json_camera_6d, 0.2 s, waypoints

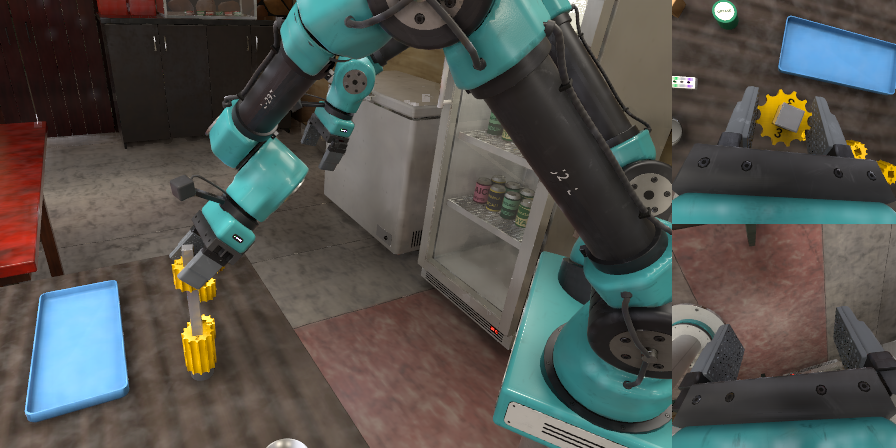R -40 -165 1059, -42 76 50, -42 -65 63, 94. L -219 64 686, -68 74 0, -47 -43 77, 49. Camera 602, 5 -88 -46
{"right": {"position": [-0.040, -0.165, 1.059], "rotation": [-0.805, -0.054, -0.590, -0.422, -0.647, 0.635], "gripper": 0.094}, "left": {"position": [-0.219, 0.064, 0.686], "rotation": [-0.568, -0.520, -0.638, -0.471, -0.431, 0.770], "gripper": 0.049}}

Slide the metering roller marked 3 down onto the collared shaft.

{"right": {"position": [-0.040, -0.165, 1.059], "rotation": [-0.805, -0.054, -0.590, -0.422, -0.647, 0.635], "gripper": 0.094}, "left": {"position": [-0.219, 0.072, 0.691], "rotation": [-0.456, -0.634, -0.625, -0.471, -0.424, 0.773], "gripper": 0.047}}
